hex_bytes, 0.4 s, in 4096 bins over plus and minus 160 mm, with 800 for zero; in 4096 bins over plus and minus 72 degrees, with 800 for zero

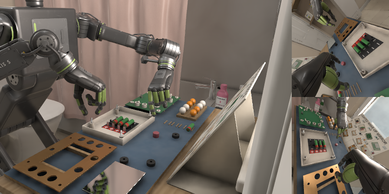R -148 283 648, -1 100 0, 97 1 25, 9, tips 15 29 124, 16 64 125, 6 44 75, -10 40 66, -21 39 60. L 59 335 804, 18 98 -10, 50 0 87, 48, tips 15 -4 125, 15 -90 126, 6 -43 74, -10 -40 66, -22 -39 60. Base. Camera 423, 1 34 94, 100 -3 0

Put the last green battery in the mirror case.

800800800800800800E5F800800800800800800800800800800800800800800800450A1091F800800800812800800800800800800800800800800800800800800800800800800
